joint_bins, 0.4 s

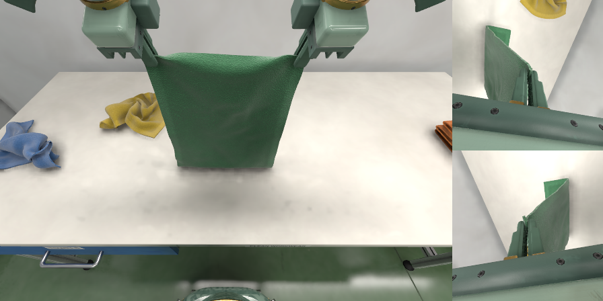R joints 120 36 -80 114 -135 120 126, 490 -131 1163, 48 0 -88, -88 -1 -48, 4. L joints 113 36 -73 115 128 -128 32, 490 132 1165, 49 -1 -87, 87 -1 49, 4. Torso joints 295. Base. Head 0 52. Camera 159 0 1323, 62 0 -79, 0 -100 0

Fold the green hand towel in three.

113 134 131 157 133 133 149 8 124 137 117 157 135 139 146 7 128 128 128 128 128 128
